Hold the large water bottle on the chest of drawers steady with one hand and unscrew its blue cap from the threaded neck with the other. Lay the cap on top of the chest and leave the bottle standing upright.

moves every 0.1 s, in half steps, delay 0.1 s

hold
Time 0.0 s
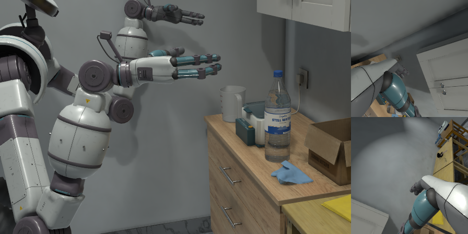C518 R508550539583492556556507418119t521486652i530630654m506630655e401658511 L510544740559496420425460447119t522514652i530370654m506370654e427642737

hold
Ri501500500m501500500
Ri503500500m502500500
Rm503500500
Ri503501500
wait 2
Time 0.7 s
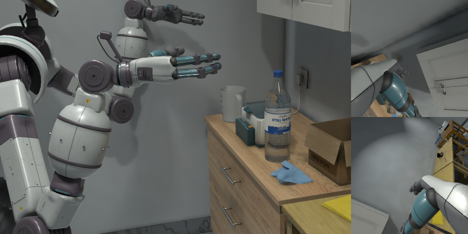C518 R507550539583492556556507418119t521486652i534630653m509630655e401658511 L510544740559496420425460447119t522514652i530370654m506370654e427642737

hold
R501500501i500497501 L501502499
R512502511497500506500t500503501i500494501m500496500 L510510490t500497501i500503501m500504500
R525502523495498512500t500507501i500491501m500493500 L520520478503502500500i500502501m500501500
R547504546489496520500t500510501i500490500m500490500 L538538459506504497500t500487504i500509503m500505501
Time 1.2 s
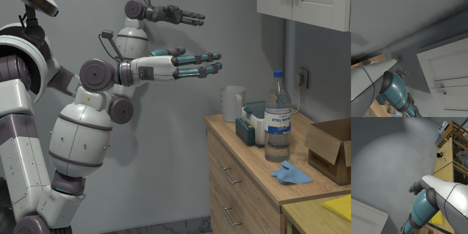C518 R510551541582496556557508418115t521489653i534624655m509627654e404655509 L512546738559497419425460447119t522512653i530372654m506372654e427643736

R563506564485494527500t500511501i500490500m500489500 L552552444508504497500t500498500i500501500m500502500
R572506575483492533500t500510500i500490500m500489500 L563564435510504495500t500496501i500501500e476538473
R571508577481492535500t500511500i500490500m500489500 L564564434510504495500t500490502i500504501m500505500e467534491
R562506574480494533500t500511500i500489500m500489500 L557562438510506495500t500503500i500496499m500501500e473530488
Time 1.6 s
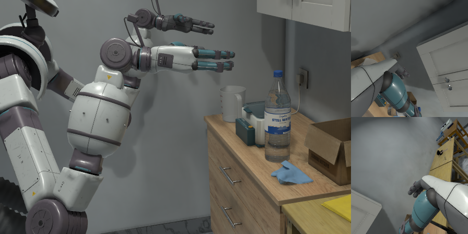C518 R523553555578519559558511420088t522503653i534611655m509613654e420636499 L524558726556501417422466447106t522504654i530380657m506375655e423650731

R554504572481496529500t500511500i500489500m500489500e573372453 L552556442510506495500e486524476
R548506566483496528500t500511500i500490500m500489500e568376465 L550554446510504495500m500498500e492520473
R545506561483496528500t500509500i500496500m500495500e575404496 L549550447510504495500i500498499e482514502
R540504562484496526500t500502500i500497500m500495500 L545550452511504497500e479508516
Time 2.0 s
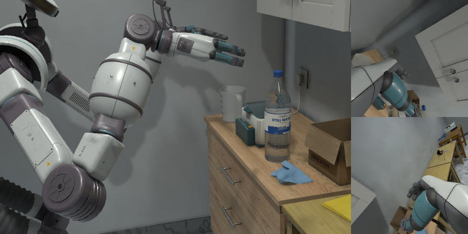C518 R533555568571541557558512419063t521516653i534599655m509600655e435614494 L534569715553505415419472448113t521509653i530375655m506375655e420654728

R541504571483496525500t500502500 L548554452514506497500e486506506
R541506576481496526500t500500499i500498500m500499500 L552556447515508495500
R541504579477496528500t500509499i500495499m500496499 L557560441517508494500
R541504585476496529500t500501500i500499500m500499500 L559566440520508494500
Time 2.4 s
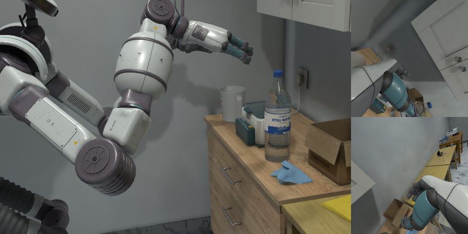C518 R541557583561560552557512419058t522519653i534596655m509598654e455605507 L544580704549513414416480450114t521509653i530375655m506375655e419655727

R536504585477498528500i500501500 L554562441520508494500
R531504578480500525500e572436570 L549556447520508494500
R527504571481500523500t500499500e549402532 L545550452520508494500e506492508
R525502564482500522500e536376511 L542548452517508494500e502486527
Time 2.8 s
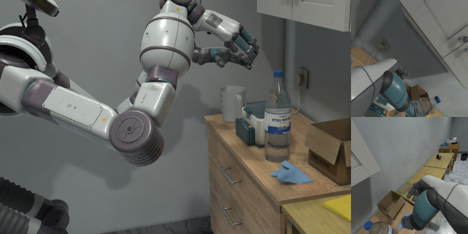C518 R547559599547578542556510418058t521519653i534597655m509597655e470591522 L555593693544523413412491453114t521509653i530375655m506375655e420655725

R522502564482500522500e529372513 L538546453514506494500e505488518
R521506566482500522500e526376525 L536550452513506495500
R522508570482500522500e527376541 L538548445508504494500
R522506573481500523500e526376557 L537548439503502494500e507498490
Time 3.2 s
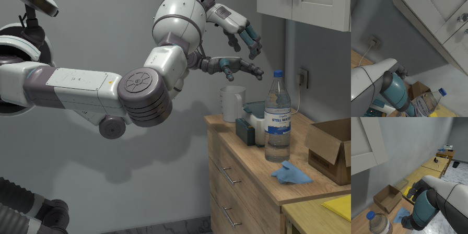C518 R551561612535589530554507416058t521519653i534597655m509597655e476565527 L562603683541529414410498457114t521509653i530375655m506375655e422654725

R523506581480502525500e527376580 L536552432498502496500e504500490
R523506590477502528500e525374600 L536552432496500496500e506496497
R523510593476502529500e521382618 L537556425493500496500e508502483
R523508590477502528500e516396630 L536554427491500495500e510498490
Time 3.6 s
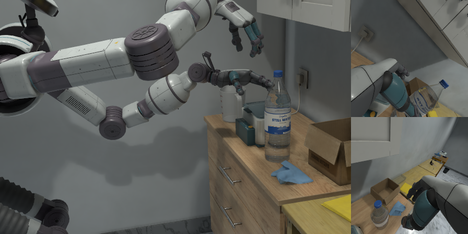C518 R555563629517597515551504414058t521519653i534597655m509597655e481540547 L570614668541526413409500458114t521509653i530375655m506375655e423653724

R518504574481502521500e508422614 L529544437491500495500e510496490
R513502553486502515500e503448588 L518530457e507494498
R507502528493500507500e500474550 L509516476496498499500e504494501
R502502510497500503500 Le502496504
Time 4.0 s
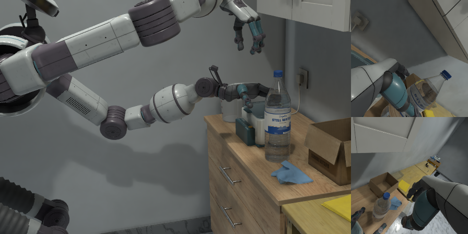C518 R557563640505600504550501413058t521519653i534597655m509597655e482528565 L574620659542521412409500457114t521509653i530375655m506375655e425652723

L501500499500500500500
hold
hold
R503500500e497492500 L504506493t500498500i500502500m500502500
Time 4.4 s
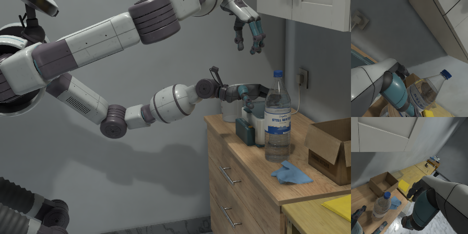C518 R557564640505600503550500413058t521519653i534597655m509597655e482528566 L575621659542521412410500457114t521509653i530375655m506375655e425652724

R507502501e497488503 L509510481t500495500i500505500m500504500e508492500
R513506501e496486507 L519518465t500495500m500504500e517486497
R517510502e496486513 L525520455t500495500i500504500m500504500e522488482
R524512503499500501500e496482519 L525524447t500495500i500504500m500504500e521496465
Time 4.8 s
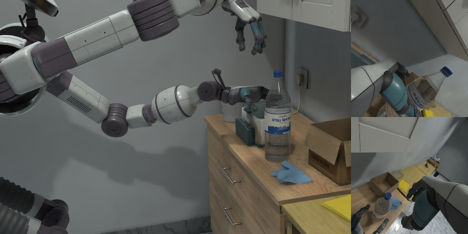C518 R559565640505600503550500413058t521519653i534597655m509597655e481526567 L578624653542521411409500458103t522504653i530380655m506379655e428650722

R530514503e497482524 L524518451t500495500i500504500m500504500
R536516506499500501500e500490530 L517510464t500496500i500504500m500505500
R540518504499500501500e505504532 L510506477t500496500i500504500m500505500
R541520506499500501500e510516534 L505504488t500496500i500504500m500505500
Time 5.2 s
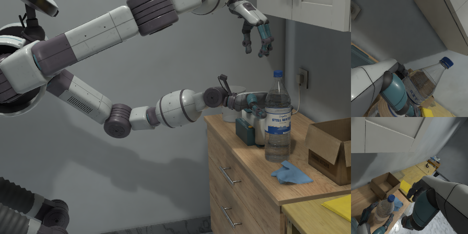C518 R566568641503600502550500413058t521519653i534597655m509597655e481524573 L582626645541521411409500458092t522498653i530386655m506385655e431649716

R543520507499500501500e508516535 Lt500496500i500504500m500505500
R543520507499500501500e506512538 Lt500496500i500504500m500505500
R541518506499500501500e506514538 Lt500501500i500504500m500505500
R537518504 Lt499500500i500499500m500500499
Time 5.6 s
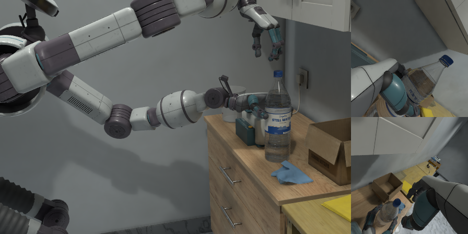C518 R574572642501600501550501413058t521519653i534597655m509597655e483527581 L582626644542521412409500457086t522495653i530389655m506389655e431649715

R534516504499500501500 Lt500488500i500507500m500503499
R527514503 Lt501474499i500515500m500507499
R520510502 Lt502466497i500521499m500511499
R514508502
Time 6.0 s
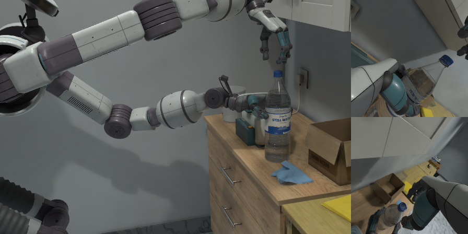C518 R580575643500600501549501413058t521519653i534597655m509597655e484530587 L582626644542521412409500457081t522492653i530391655m506391654e431649715

R509504503 Lt502467497i500522499m500513499
R504502501
hold
Lt501468496
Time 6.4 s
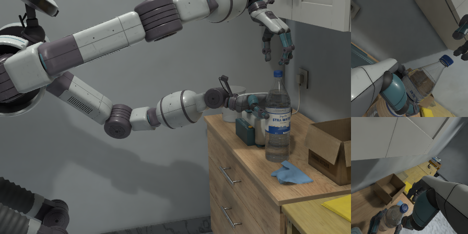C518 R582575643500600501550500413058t521519653i534597655m509597655e484531588 L582627644542521412410500457077t522491654i530393655m506393654e431649715

hold
hold
R501506499t500504500i500496500m500496500
R503514494t500505500i500495500m500495500
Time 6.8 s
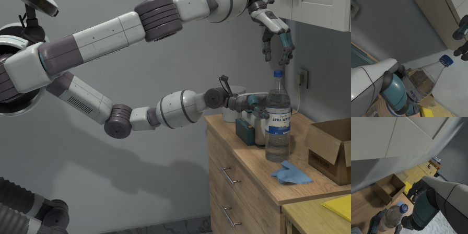C518 R582575643500600501550500413057t521519653i534597655m509596655e484531588 L582626644542521412410500457077t522490653i530393655m506393654e431649715

R507526490t500505500i500495500m500495500
R507536487t500504500i500495500m500495500
R507540490t500504500i500495500m500495500
R503538494i500495500m500495500
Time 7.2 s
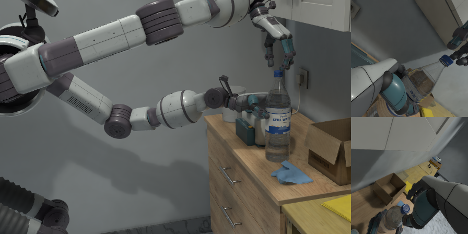C518 R583582641500600501550500413044t522525653i534590655m509590655e485535586 L582627644542521412410500457077t522490653i530393655m506393654e431649715

R501526499t500504500i500495500m500495500
R500516500t500504500i500495500m500495500e500502497
R500508500t500504500i500495500m500495500
Rt500504500i500495500m500495500
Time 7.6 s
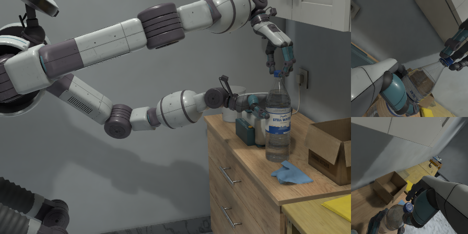C518 R583586640500600501550500413034t522529653i534584655m509583655e485536585 L582627644542521412410500457077t522490653i530393655m506393654e431649715

Rt500504500i500495500m500495500
Rt499505500i500495500m501495500
Rt499505500i500495500m501495500
Rt499500500i500499500m500495500
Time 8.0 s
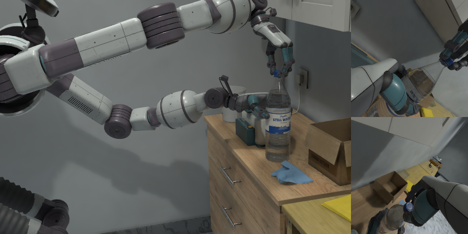C518 R583586641500600501550500413025t521533654i534579655m509578655e485536585 L582626644542521412410500457077t522490653i530393655m506393654e431649715

Rt500506499i499497499m500498499
Rt502518495i499492497m499493496
Rt502525492i498489496m499491495
Rt502523493
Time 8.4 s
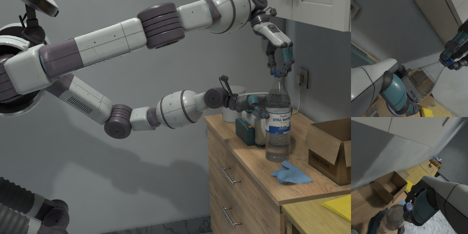C518 R583586641500600501550500413022t522535653i534577654m509576654e485536585 L582626644542521412410500457077t522490653i530393655m506393654e431649715

Rt502523494i498488497m500491497
Rt502522494
hold
R501500499500490500500m499490496
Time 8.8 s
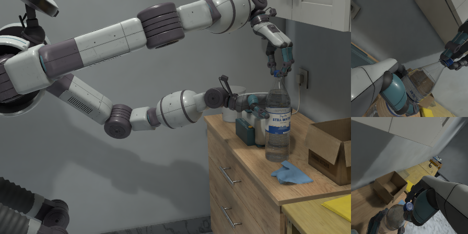C518 R583586641500600500550500413021t521535653i534577655m509576654e485536585 L582626645542521412410500457077t522490653i530393655m506393654e431649715

R500500500500474500500
R500500497500460500500 Lt503469496i499521498
R500500497500454500500t502525492i498487495m500490495 L500500497
R500500500500454500500t500529490i498485494m500489495e492490441
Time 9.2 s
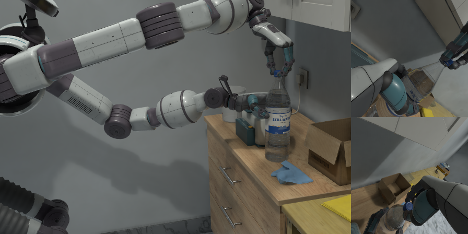C518 R583586640500600500568500427021t525535653i534578655m508574654e485535576 L582626645542521412410500457077t522490653i529393655m506393654e431649715

R500500500501454501500t498532489i498483494m500489495
R500498503501454501500t496531489
R500498500503454500500t494531489 L500500497
R500498500501454499500t492530489i497481494
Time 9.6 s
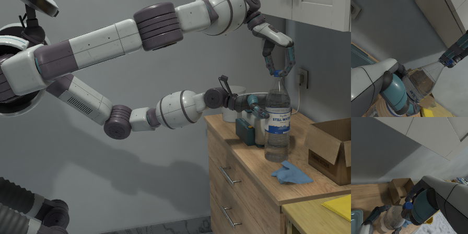C518 R583586641500600500587500451019t530536653i535579655m509573653e484535566 L582626645543521412410500457077t523490653i529393655m506393654e431650714

R500498500501454499500e491502448
R500498503501448501500t489529489m500492496 Lt500468496
R500498503501438501500
R500498500503426500500e492524438
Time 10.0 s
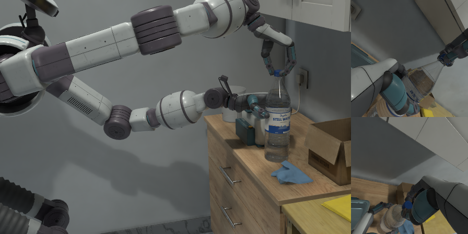C518 R583586641500600499599500484018t530537653i534580655m508571653e483537556 L582626645543521412410500456076t523490654i529393655m506394654e431650714

R500498500503416500500t488529489m500494497
R500498500503412500500
R500500500503414500500t497528490m500488495e500540467
R500498500501418501500
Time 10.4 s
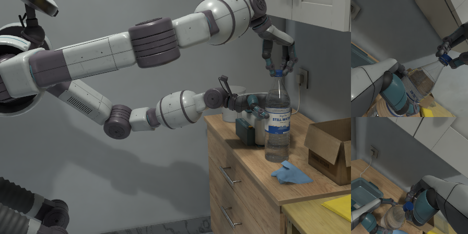C518 R583586641501600499591500541020t515537652i535577655m509578655e482543546 L582626644542521412410500457077t523491653i529394655m506394654e431649715

R499498501503420503500t506527491i496484494m499484494
R500498503503420503500
R500496503501420501500t509528491m499484493 L502500504t499468496
R499496501500418500500e527550568
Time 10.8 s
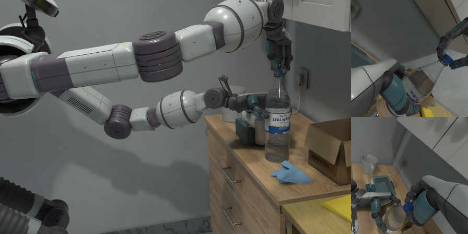C518 R583586641501600500555500583020t515537652i535576655m508577655e484553550 L582626644542521412410500457077t522491653i529394655m506394654e431649715

R499496501500414500500e528546597
R499496501500416503500
R499496501499428501500t507529490i496483494
R497496503499442501500
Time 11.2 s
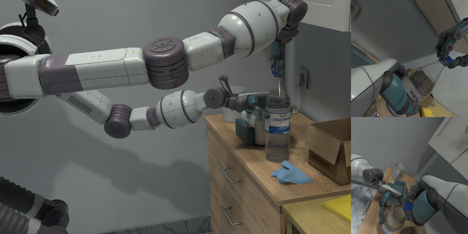C518 R583586641501600501502499600020t517536653i535577655m509577654e488558570 L582626644542521412410500457077t522491653i529394655m506393654e431649715

R497496503497456500500
L500502503
Rt506530490m499487494
R498496496497500500500t506528491i497483494m499488495
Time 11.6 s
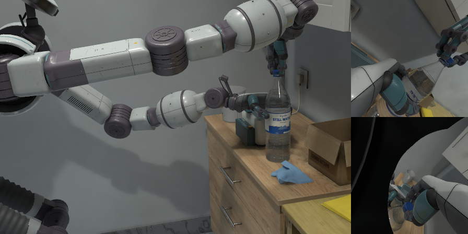C518 R583586641500600501483499599021t519536653i534578655m509575654e489554584 L582626644542521412410500457077t521491653i530394655m506393654e431649715

Rt505521494i498486495m500492497 L499502501
R499496501t504517495i498489496m500493497 L500502503
Rt501507499i499495499m500497499
Rt499500500i499500500m499500500
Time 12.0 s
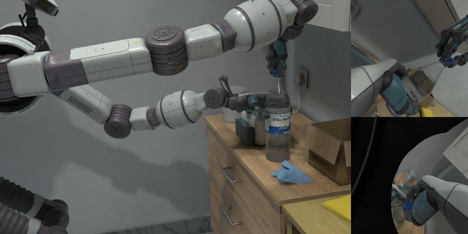C518 R583586641500600500483500599022t520535653i534578655m508576654e489554584 L582626644542521412409500457077t521490653i530394655m506393654e431649715

Rt499500500i500501500m500501500
hold
Rt500500499i500501499m500501499
Rt500498499i500502499m500502499
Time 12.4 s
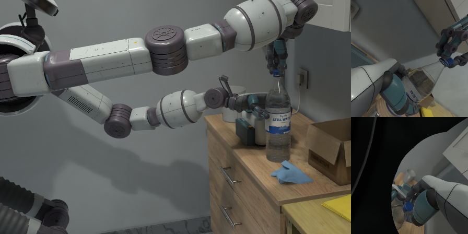C518 R583586641500600500483500599026t519533653i534580655m508578654e489553584 L582626644542521412409501457077t521490653i530393655m506393654e431649715

Rt500495500i499507500m500508500
Rt501491500i499509500m501512500
Rt502493500i500508500
Rt502497500i500504500
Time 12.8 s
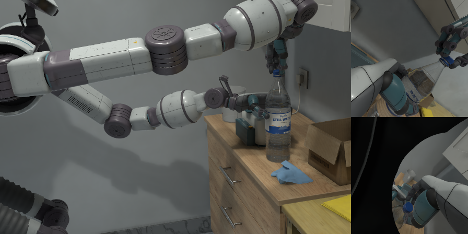C518 R583586641500600500483500599043t520526653i533589655m509588654e489553584 L582626644542521412409500457077t521490653i530393655m506393654e431648715

hold
R500502500500502500500
R500500500500518500500
R500500500499536501500 Lt502468496
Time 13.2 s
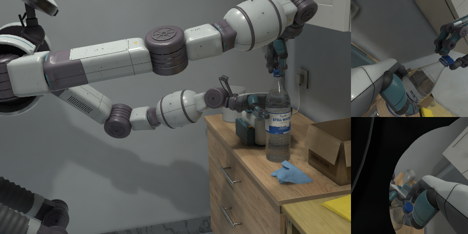C518 R583586641500600500487500599044t521526653i534590655m509590654e489555580 L582626644542521411409500458077t521490653i530393655m506393654e431648715

R501500496501554501500e495526388
R501500499501570501500 L499502501
R499500499501584499500
R497498500501588499500e476492393 L499500501
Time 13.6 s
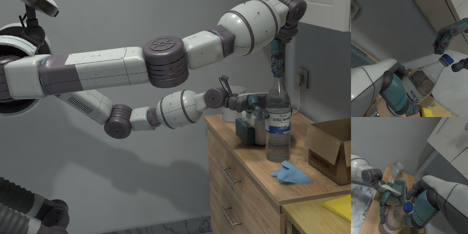C518 R583586641499600499532502595044t521526653i534590655m509590654e487558559 L582626644542521412409500457077t522490653i530393655m506393654e431649715

R497500500501586499500
R500500500503584500500
R500500500501584499500
R501500499501584499500
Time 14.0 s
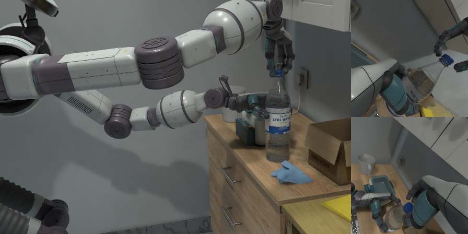C518 R583586641499600500580501560044t521526653i534590655m509590654e483554547 L582626644542521412409500458077t522490653i530393655m506393654e431649715

R500498500499586499500
R500498500499590499500
R499498501499596499500
R500500500497602500500
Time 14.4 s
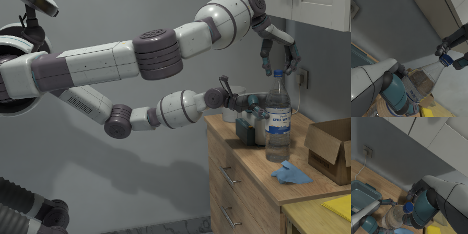C518 R583586641499600501600501502044t521526653i534590655m509590654e484548551 L582626644542521412409500457077t522490653i529393655m506393654e431649715

R501498501496606499500e519474594
R501500501496610499500
R500498500496606499500e512480623
R499498499496594502500
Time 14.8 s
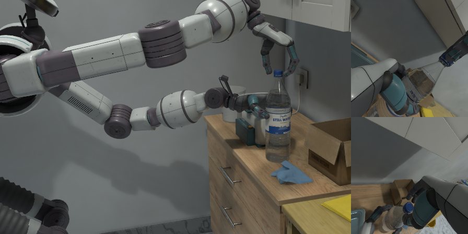C518 R583586640500600502575501434044t521526653i534590655m509590654e487545571 L582626644542521412409500457077t522490653i529393655m506393654e431649715

R499496499496570502500
R497500500496538502500
R500498500497514500500
L500500500
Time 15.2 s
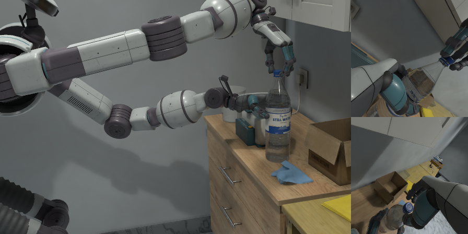C518 R583585640500600501550501413044t521526653i534590655m509590654e487544584 L582626644542521412409500457077t522490653i529393655m506393654e431649715

hold
R499500501t500502501i500498500 L500500503
Rt500505501i500495500m500496501
Rt500508500i500492500m500493500
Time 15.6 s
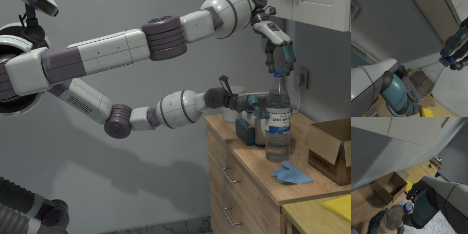C518 R583585640500600500550500413041t521527654i534588655m509590654e487544584 L582626644542521412409500457077t522490653i529393655m506393654e431649715

Rt500511500i500490500m500490501
Rt500506500i500494500m500495500
Rt500499500i500494500m500495500
Rt500504499i500497499m500498499 L499500504
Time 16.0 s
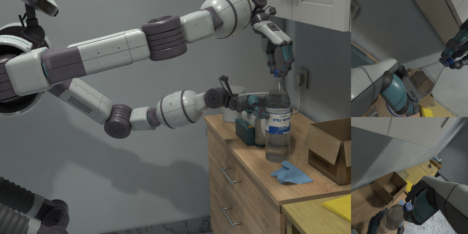C518 R583585640500600500550500413027t521533654i534580655m509581655e487544584 L582626644542521412409500458077t521490653i529393655m506393654e431649715

Rt501516496i499493498m500493498
R500502500500498500500t503527492i498489496m499490496
R500500500500476500500t503527491i498488496m499490496
R501500499500448500500t503526492i498487496m499490496
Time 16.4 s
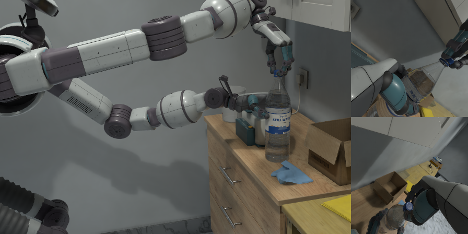C518 R583585641500600500555500416022t521536653i534579655m508578654e487544582 L582626644542521412409500457077t522490653i529394655m506393654e431649715

R503500497500418500500t502523493e491496396
R501500496501398501500i498488496m500491496 L501500499
R500500497503388500500t502522494i499488497m500492497e484512373
R500500500504386501500t502521494i499489497m500493497
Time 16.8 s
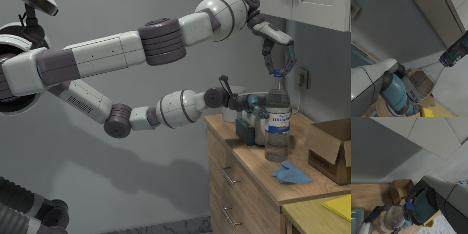C518 R583585641500600499594500466021t521536653i534579655m508577654e486545561 L582626645542521412410500457077t522490653i529394655m506393654e431649715

R500498500504392501500t502520494e483528410
R501498501504400501500t502519495i498490497m500493498e483518433 L501500499
R500498500506406500500t502518495m500494498
R499498501504410498500t502517495
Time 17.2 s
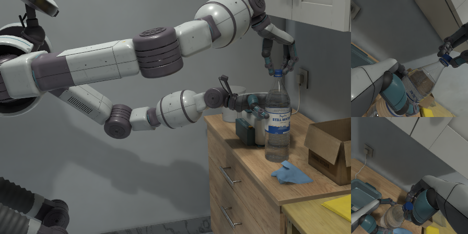C518 R583585641500600499594501535022t521536653i534579655m509578654e483549548 L582626645542521412410500457077t522491653i529394655m506393654e431649715

R501498501503414500500
R500498503503416500500t501516496i498491498e509530517
R500498503503416503500
R499496501501416501500m500495498
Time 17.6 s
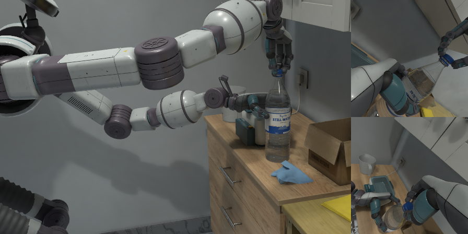C518 R583585641500600500558500582022t521536653i533579655m509578654e485556550 L582626644542521412410500457077t521491653i529394655m506393654e431649715

R500498503501416501500t501515496i499491497 L500502500
R500496500500418500500
R500498500500424500500t502514496
R501496501497438500500
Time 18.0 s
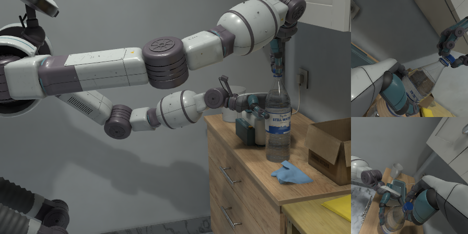C518 R583584641500600501505499600022t521536653i534579655m509578654e488557569 L582626644542521412410500457077t522490653i530393655m506393654e431649715

R500492503497454500500t502515496
R499490501497474500500t502516496m500494498
R497496500497490500500t503518495i498491497m500493497
Ri498490497
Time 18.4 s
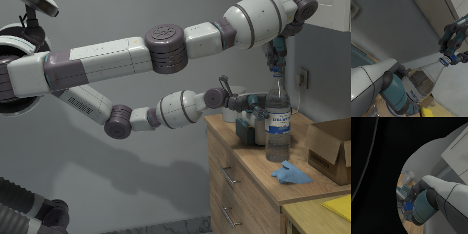C518 R583583641500600501482499598022t521536653i534579655m509578654e489552585 L582626644542521412410500457077t522490653i530393655m506393654e431649715

Rt502515496i499491498m500494498 L500502500
Rt502513497i499492498m500496499
L500500503
R500498500 Lt500476498i500515499m500508499
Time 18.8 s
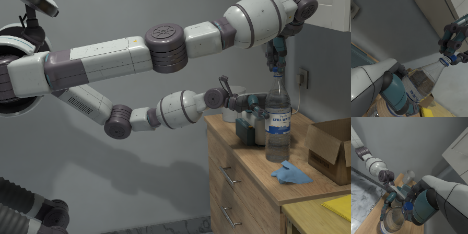C518 R583583641500600500483500598022t521536653i534579655m509578654e489552585 L582626644542521412409500457077t522491653i530394655m506393654e431649715

R501494499t502512497m500495498 Lt500492500i500505500m500503500
R500484500 Lt500501500i500499500m500499500
R494468495500498500500
R485456486501496499500 L499500504t500499500i500499500m500499500
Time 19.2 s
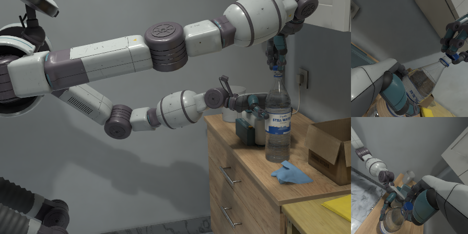C518 R582580641500600500482500598022t521536653i534579655m509578654e488550586 L582627644542521412409500458082t522494653i530391655m506392655e431649715

R472468468501494499500 Lt500499500
R460490455503492497500e497528383 Lt500501500i500498500m500498500
R451506447503490497500t502515496i498491497m500494498 L500500500t500505500i500494500m500494500
R441516437504486496500t502517495i498490497 Lt499508500i500490500m500489500
